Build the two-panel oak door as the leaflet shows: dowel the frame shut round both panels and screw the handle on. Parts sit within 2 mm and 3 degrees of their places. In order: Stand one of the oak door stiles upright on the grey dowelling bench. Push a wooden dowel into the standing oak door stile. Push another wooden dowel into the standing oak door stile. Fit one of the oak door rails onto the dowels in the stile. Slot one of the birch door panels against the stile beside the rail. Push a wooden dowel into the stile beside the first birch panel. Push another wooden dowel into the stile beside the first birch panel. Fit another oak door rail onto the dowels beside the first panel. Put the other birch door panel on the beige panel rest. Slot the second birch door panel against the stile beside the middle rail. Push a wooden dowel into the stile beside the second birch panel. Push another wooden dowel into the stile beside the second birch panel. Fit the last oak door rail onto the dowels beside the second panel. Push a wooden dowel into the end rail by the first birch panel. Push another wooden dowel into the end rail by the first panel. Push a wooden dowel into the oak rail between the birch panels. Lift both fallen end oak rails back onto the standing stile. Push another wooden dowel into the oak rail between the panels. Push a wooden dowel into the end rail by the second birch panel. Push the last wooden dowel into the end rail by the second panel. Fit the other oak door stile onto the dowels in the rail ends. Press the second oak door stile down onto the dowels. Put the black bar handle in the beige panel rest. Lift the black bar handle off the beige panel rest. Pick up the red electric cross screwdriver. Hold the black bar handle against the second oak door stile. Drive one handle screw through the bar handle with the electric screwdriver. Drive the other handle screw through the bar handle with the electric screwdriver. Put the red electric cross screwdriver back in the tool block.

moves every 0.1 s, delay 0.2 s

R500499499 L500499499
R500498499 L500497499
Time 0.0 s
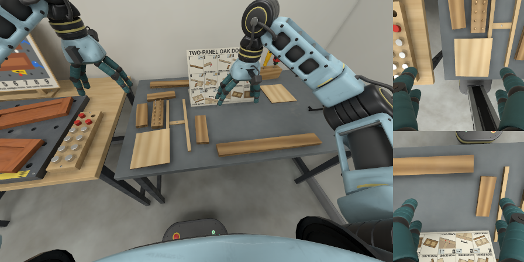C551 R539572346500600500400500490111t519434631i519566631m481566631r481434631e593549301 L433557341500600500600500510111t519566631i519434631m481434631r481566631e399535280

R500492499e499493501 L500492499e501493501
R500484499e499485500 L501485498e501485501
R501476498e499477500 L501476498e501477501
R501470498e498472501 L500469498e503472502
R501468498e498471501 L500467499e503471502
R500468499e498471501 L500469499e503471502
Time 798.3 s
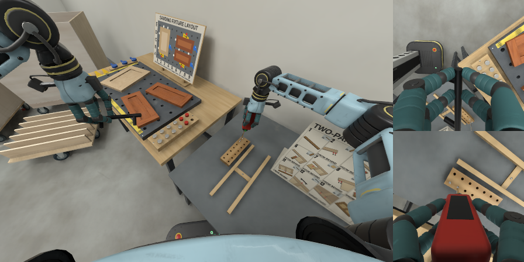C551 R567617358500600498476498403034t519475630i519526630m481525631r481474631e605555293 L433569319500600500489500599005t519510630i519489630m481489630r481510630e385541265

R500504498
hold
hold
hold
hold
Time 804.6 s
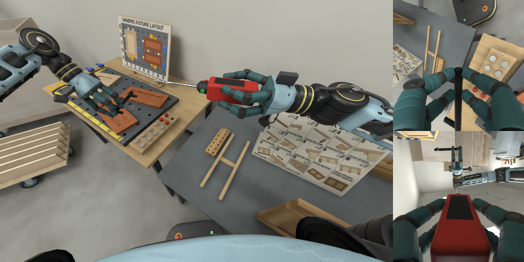C551 R520544315403500523477500403034t519475630i519526630m481525631r481474631e629549249 L430579338551585487418553522005t519510630i519489630m481489630r481510630e389545271

B483515419
B483515417
B483515417
B482515418
B483514419
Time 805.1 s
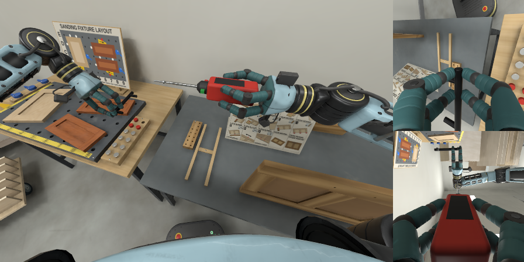C551 R520544315403500523477500403034t519475630i519526630m481525631r481474631e629549244 L430579338551585487418553522005t518510630i519489630m481489630r481510630e390545273

B484514422
B485513427
B485512432
B486511438
B488510444
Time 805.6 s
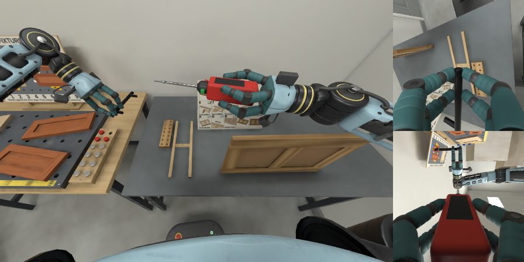C551 R520544315403500523477500403034t519475630i519526630m481525631r481474631e629549245 L430579339551585487418553522005t518510630i519489630m481489630r481510630e389545273

L500499498 B490508452
B492506461
B493505470
B495504479
B498502489
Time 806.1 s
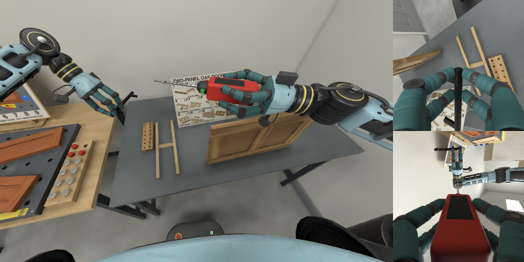C551 R520544315403500523477500403034t519475630i519526630m481525631r481474631e629549248 L430579339551585487418553522005t518510630i519489630m481489630r481510630e389545272

B500501495
B501501492
B502503482
B503505472
B504507463
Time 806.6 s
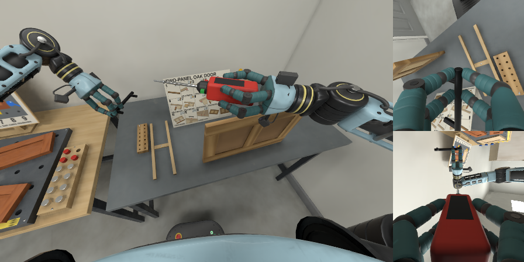C551 R520544315403500523477500403034t519475630i519526630m481525631r481474631e629549249 L430579339551585487418553522005t518510630i519489630m481489630r481510630e389545271

Rt500525492i501457474m501459478r501542476 B505508455
B506509447
B506510439
B507511433
B508512428
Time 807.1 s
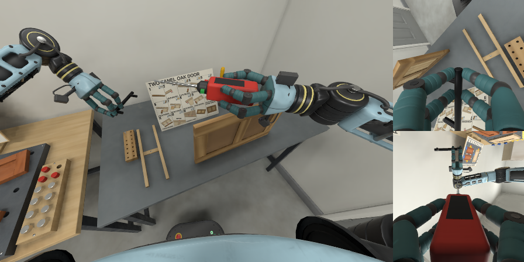C551 R520544315403500523477500403034t519475631i519526630m481525631r481474631e629549249 L430579338551585487418553522005t518510630i519489630m481489630r481510630e389545271

B509513423
B509513420
B509514418
B509514417
B510514417
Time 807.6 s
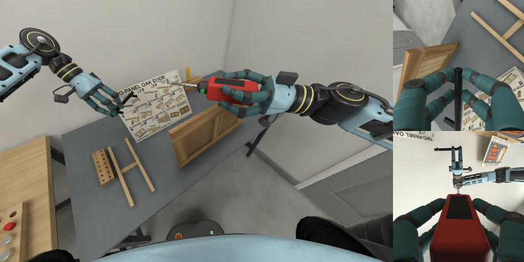C551 R520544315403500523477500403034t519475631i519526630m481525631r481474631e629549245 L430579338551585487418553522005t518510630i519489630m481489630r481510630e390545275

B510513418
B509513420
B508513424
B508512430
B507511435
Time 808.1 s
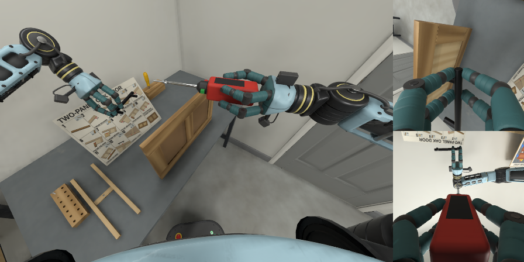C551 R520544315403500523477500403034t519475631i519526630m481525631r481474631e629549245 L430579338551585487418553522005t518510630i519489630m481489630r481510630e389545274

B506510442
B506509449
B505507457
B504505466
B502504475
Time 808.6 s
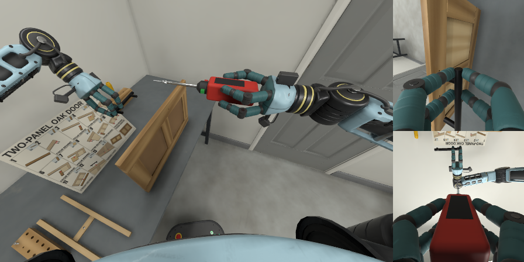C551 R520544315403500523477500403034t519475631i519526630m481525631r481474631e629549249 L430579338551585487418553522005t518510630i519489630m481489630r481510630e389545271

B501503485
hold
hold
Ri501457474m501459478r501543475
hold
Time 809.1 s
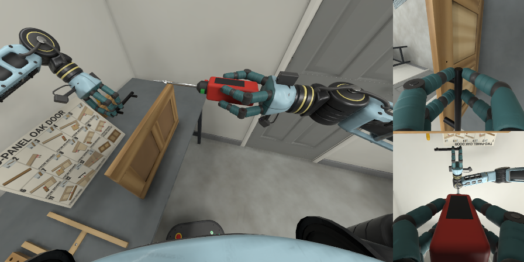C551 R520544315403500523477500403034t519475631i519526630m481525631r481474631e629549249 L430579338551585487418553522005t518510630i519489630m481489630r481510630e388545271

hold
hold
hold
R499522508 L509516498500500501500
R498546518 L517532498499500502500t501476486i500537474m500538470
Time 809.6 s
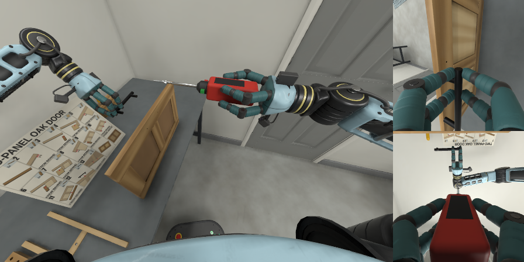C551 R520544315403500523477500403034t519475631i519526630m481525631r481474631e629549249 L430579338551585487418553522005t518510630i519489630m481489630r481510630e389545271

R496566519 L521541498499500502500
R494573511i501457474m501459478r501543475 L520537499499499502500
R492575498i501457474m501459478r501543475 L516530497
R489575488500501499500i501457474m501459478r501543475 L513522495
R486571486i501457474m501459478r501543475 L508513495501500500500
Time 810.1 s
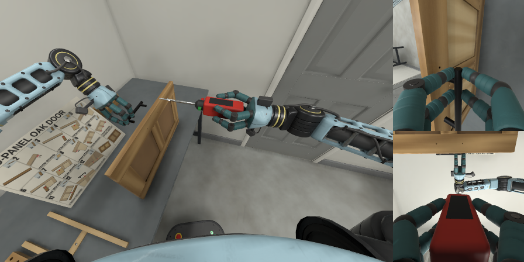C551 R518568321403499523477499403034t519475631i519526630m481525631r481474631e627554256 L438593338549586486416551521005t519510630i519489630m481489630r481510630e389550271

R483566489i501457474m501459478r501543475
R479555496i501457474m501459478r501543475
R476543500i501457474m501459478r501543475
R481525501t499525491i501457474m501459478r501543475
Ri501457474m501459478r501543475
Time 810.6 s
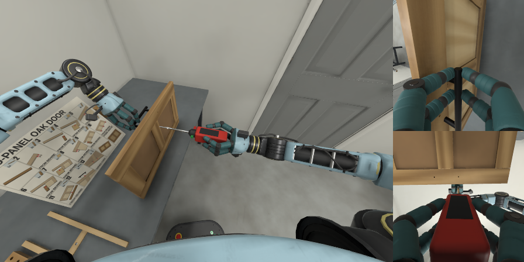C551 R511595318403499523477499403034t519475631i519526630m481525631r481474631e623565266 L440597337549586487416551521005t519510630i519489630m481489630r481510630e389551272

R497502498i501457474m501459478r501543475
Ri501457474m501459478r501543475
Ri501457474m501459478r501543475
Ri501457474m501459478r501543475
Ri501457474m501459478r501543475
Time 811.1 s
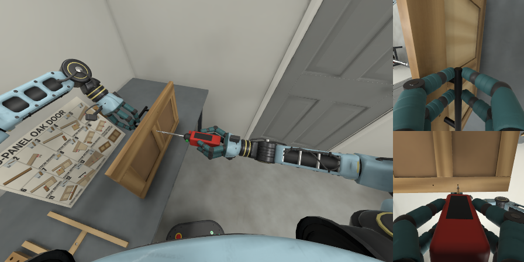C551 R508598318403500524476500403034t519475631i519526630m481525631r481474631e621568268 L440597337549586487416551521005t519510630i519489630m481489630r481510630e389551272

Ri501457474m501459478r501543475
R496498500i501457474m501459478r501543475 L503499497
R492497500i501457474m501459478r501543475 L505499497
R489497501i501457474m501459478r501543475 L507499496501500500500
R488497501500501499500i501457474m501459478r501543475e494504509 L507500497
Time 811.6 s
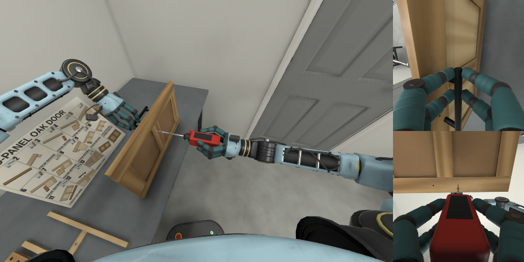C551 R507598319403500524476500403034t518475631i519526630m481525631r481474631e621568268 L440597337549586487416551521005t519510630i519489630m481489630r481510630e389551272

R488497501i501457474m501459478r501543475e494504509
R488497501i501457474m501459478r501543475e494504509
R492498500i501457474m501459478r501543475e495503507 L501499498
R496498500i501457474m501459478r501543475
Ri501457474m501459478r501543475
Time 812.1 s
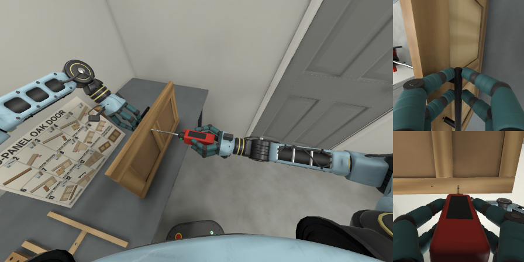C551 R503597320403501524476500403034t518475631i519526630m481525631r481474631e619570271 L442597337549586487416550521005t519510630i519489630m481489630r481510630e389551271

Ri501457474m501459478r501543475
R500499498i501457474m501459478r501543475
Ri501457474m501459478r501543475
R499499498i501457474m501459478r501543475
R497499499i501457474m501459478r501543475 L502498498
R496498499i501457474m501459478r501543475 L503498498
R495498499i501457474m501459478r501543475 L503498498
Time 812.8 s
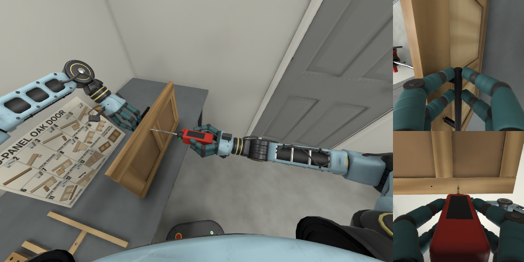C551 R502597320403501524476500403034t518475631i519526630m481525631r481474631e618570272 L442597337549586487416551521005t519510630i519489630m481489630r481510630e389551271

R496498499i501457474m501459478r501543475 L503499498
Ri501457474m501459478r501543475
Ri501457474m501459478r501543475 L501499498
Ri501457474m501459478r501543475
Ri501457474m501459478r501543475
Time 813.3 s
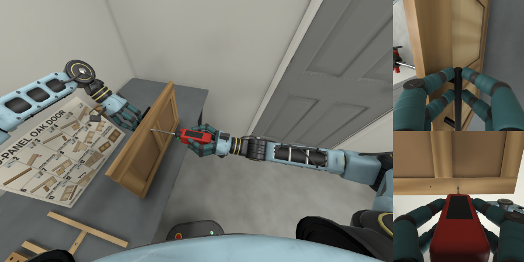C551 R500597320403501524476500403034t518475631i519526630m481525631r481474631e618571273 L443597336549586487416551521005t519510630i519489630m481489630r481510630e389551271

Ri501457474m501459478r501543475
Ri501457474m501459478r501543475
Ri501457474m501459478r501543475
R500499499i501457474m501459478r501543475
R499499499i501457474m501459478r501543475
R497499499i501457474m501459478r501543475
R497499499i501457474m501459478r501543475
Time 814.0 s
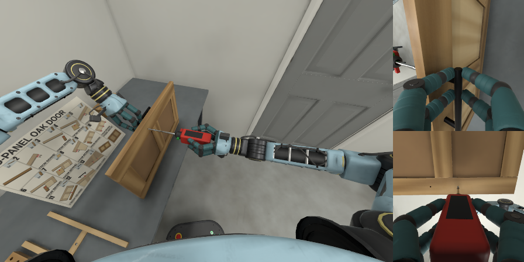C551 R500597320403501524476500403034t518475631i519526630m481525631r481474631e618571273 L443597336549586487416551521005t519510630i519489630m481489630r481510630e389551271

R497499500i501457474m501459479r501543475
R497499500i501457474m501459479r501543475
Ri501457474m501459479r501543475
Ri501457474m501459478r501543475
Ri501457474m501459478r501543475
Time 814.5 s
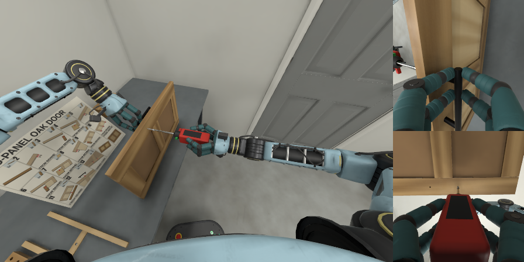C551 R498597321403501524476500403034t518475631i519526630m481525631r481474631e617572274 L443597336549586487416551521005t519510630i519489630m481489630r481510630e389551271

Ri501457474m501459479r501543475
Ri501457474m501459479r501543475
Ri501457474m501459479r501543475
Ri501457474m501459479r501543475
R499499499i501457474m501459479r501543475
R498499499i501457474m501459479r501543475
R496499499i501457474m501459479r501543475
R495499499i501457474m501459479r501543475
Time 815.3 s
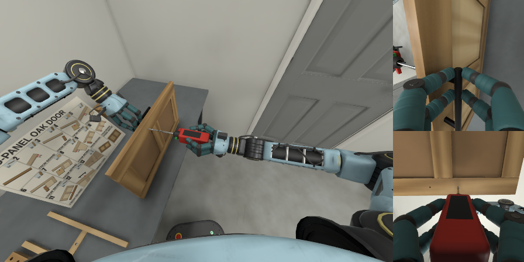C551 R498597321403501524476500403034t518475631i519526630m481525631r481474631e617572274 L443597336549586487416551521005t519510630i519489630m481489630r481510630e389551271

R494499500i501457474m501459479r501543475
R494499500i501457474m501459479r501543475
R494499500i501457474m501459479r501543475
R494499500i501457474m501459479r501543475
Ri501457474m501459479r501543475
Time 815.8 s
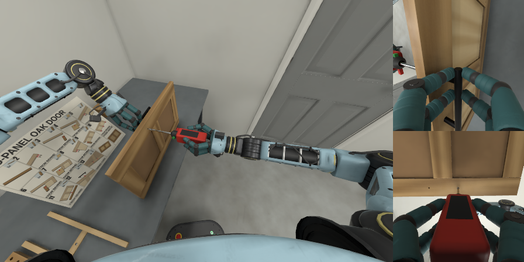C551 R496597321403501524476500403034t518475631i519526630m481525631r481474631e615574275 L443597336549586487416551521005t519510630i519489630m481489630r481510630e389551271

R498498499i501457474m501459479r501543475 L501499498
R499498499i501457474m501459479r501543475
Ri501457474m501459479r501543475 L502499498
R499499499i501457474m501459479r501543475
Ri501457474m501459479r501543475
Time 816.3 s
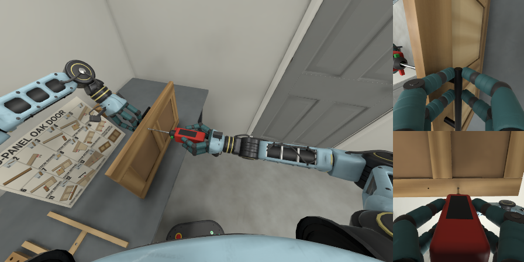C551 R495597321403501524476500403034t518475631i519526630m481525631r481474631e614575276 L443597336549586487416550521005t519510630i519489630m481489630r481510630e389551271

Ri501457474m501459479r501543475
Ri501457474m501459479r501543475
Ri501457474m501459479r501543475
Ri501457474m501459479r501543475 Lt499476487m500538471r500462469
Ri501457474m501459479r501543475
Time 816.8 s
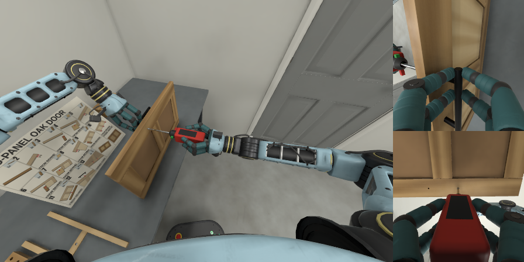C551 R495597322403501525475500403034t518475631i519526630m481525631r481474631e614575276 L443597336549586487416550521005t519510630i519489630m481489630r481510630e389551271

R498498499i501457474m501459479r501543475 L503499498
Ri501457474m501459479r501543475 L504499498
R497498499
L504498498
hold
L504499498
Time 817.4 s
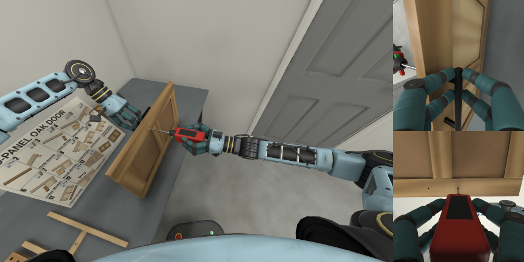C551 R494597322403501525475500403034t518475631i519526630m481525631r481474630e614575276 L443597336549586487416550521005t518511630i519490630m481489630r481510630e389551271

hold
hold
L504499498
hold
hold
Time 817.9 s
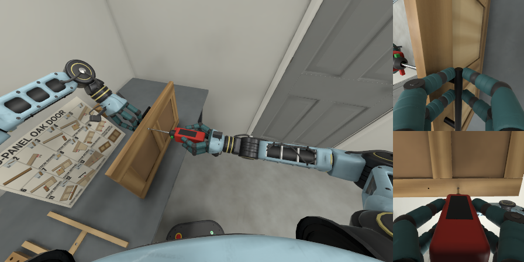C551 R494597322403501525475500403034t518475631i519526630m481525631r481474631e614575276 L443597336549586487416550521005t518511630i519490630m481490630r481511630e389551271

hold
hold
hold
hold
hold
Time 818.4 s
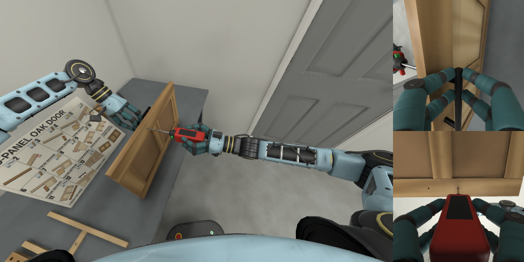C551 R494597322403501525475500403034t518475631i519526630m481525631r481474631e614575276 L443596336549586487416550521005t518511630i519490630m481490630r481511630e389551271

hold
hold
hold
hold
hold
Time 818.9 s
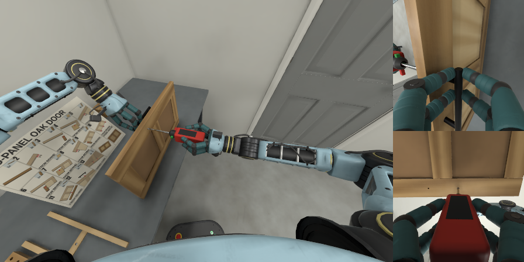C551 R494597322403501525475500403034t518475631i519526630m481525631r481474631e614575276 L443596336549586487416550521005t518511630i519490630m481490630r481511630e389551271

hold
hold
hold
hold
hold
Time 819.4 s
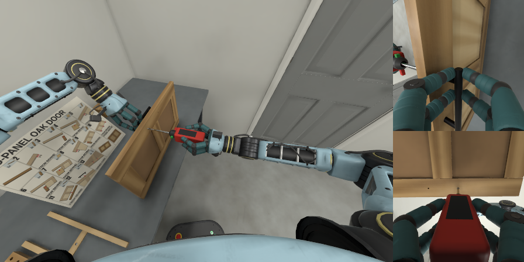C551 R494597322403501525475500403034t518475631i519526630m481525631r481474631e614575276 L444596336549586487416550521005t518511630i519490630m481490630r481511630e389551271

hold
hold
hold
hold
hold
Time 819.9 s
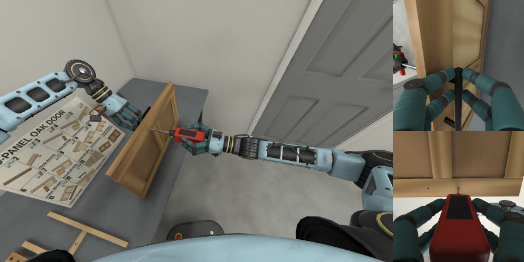C551 R494597322403501525475500403034t518475631i519526630m481525631r481474631e614575276 L444596336549586487416550521005t518511630i519490630m481490630r481511630e389551271

hold
hold
hold
hold
hold
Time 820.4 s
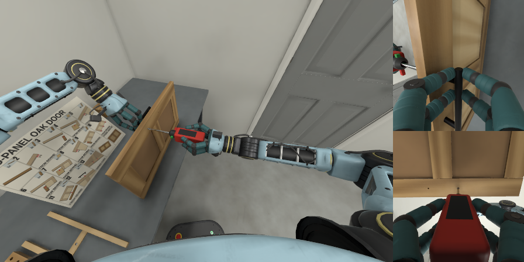C551 R494597322403501525475500403034t518475631i519526630m481525631r481474631e614575276 L444597336549586487416550521005t518511630i519490630m481490630r481511630e389551271

hold
hold
hold
hold
hold
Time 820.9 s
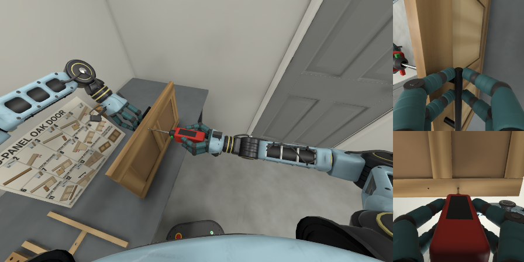C551 R494597322403501525475500403034t518475631i519526630m481525631r481474631e614575276 L444597336549586487416550521005t518511630i519490630m481489630r481511630e389551271

hold
hold
hold
hold
hold
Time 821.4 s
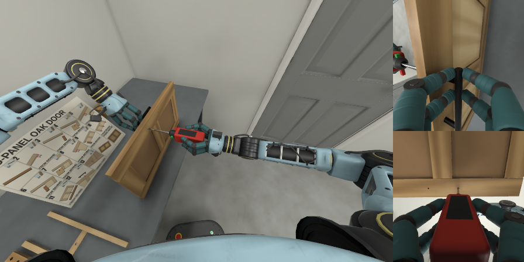C551 R494597322403501525475500403034t518475631i519526630m481525631r481474631e614575276 L444597336549586487416550521005t518511630i519490630m481489630r481511630e389551271

hold
hold
hold
hold
hold
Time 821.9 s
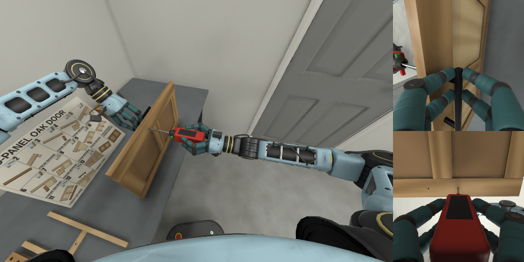C551 R494597322403501525475500403034t518475631i519526630m481525631r481474631e614575276 L444597336549586487416550521005t518511630i519490630m481489630r481511630e389551271

hold
hold
hold
hold
L503500498t501475486m500537472r500461468
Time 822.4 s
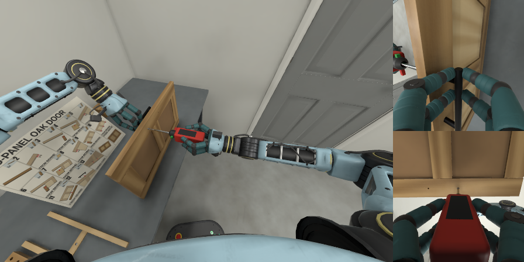C551 R494597322403501525475500403034t518475631i519526630m481525631r481474631e614575276 L444597336549586487416550521005t518511630i519489630m481489630r481510630e389551271

R497499498
hold
hold
hold
hold
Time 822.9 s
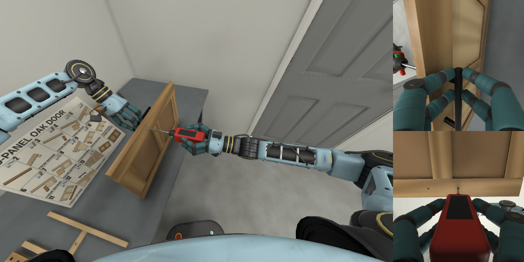C551 R494597322403501525475500403034t518475631i519526630m481525631r481474631e614575276 L444597336549586487416550521005t519510630i519489630m481489630r481510630e389551271

hold
hold
hold
hold
R497498499
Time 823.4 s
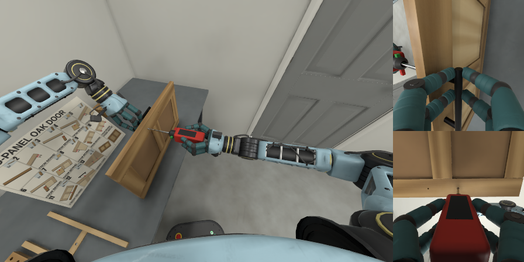C551 R494597321403501525475500403034t518475631i519526630m481525631r481474631e614575276 L444597336549586487416550521005t519510630i519489630m481489630r481510630e389551271

hold
R496498499
hold
hold
hold
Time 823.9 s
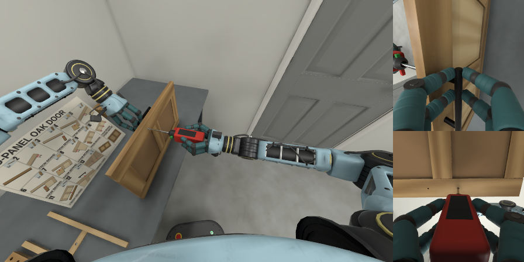C551 R494597322403501525475500403034t518475631i519526630m481525631r481474631e614575276 L444597336549586487416550521004t519511630i519489630m481490630r481511630e389551271

hold
hold
hold
hold
hold
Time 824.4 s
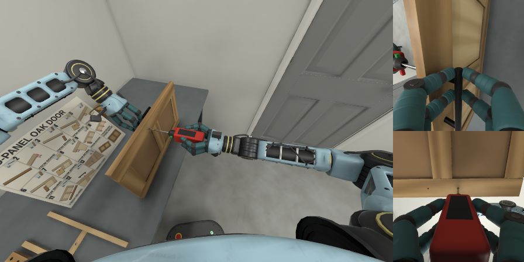C551 R494597322403501525475500403034t518475631i519526630m481525631r481474631e614575276 L443597336549586487416550521004t519511630i519489630m481490630r481511630e389551271

hold
hold
hold
hold
hold
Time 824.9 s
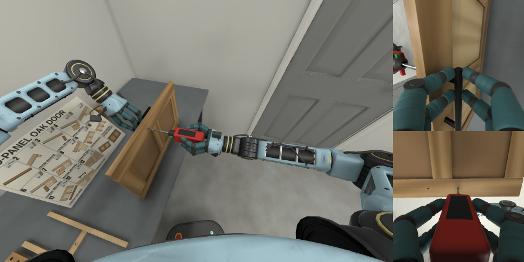C551 R494597322403501525475500403034t518475631i519526630m481525631r481474631e614575276 L443597336549586487416550521004t519510630i519489630m481490630r481511630e389551271

hold
hold
hold
hold
hold
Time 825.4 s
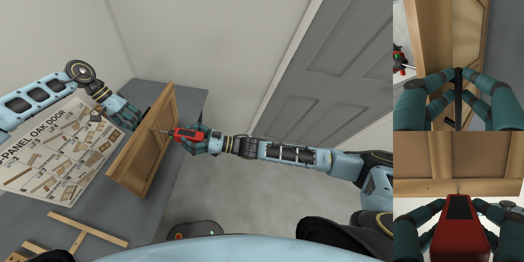C551 R494597322403501525475500403034t518475631i519526630m481525631r481474631e614575276 L444597336549586487416550521004t519510630i519489630m481490630r481511630e389551271

hold
hold
hold
R497499499
hold
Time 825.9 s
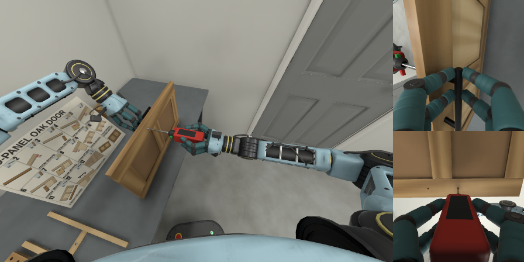C551 R494597322403501525475500403034t518475631i519526630m481525631r481474631e614575276 L444597336549586487416550521004t519510630i519489630m481489630r481511630e389551271

hold
hold
R497498499
hold
hold
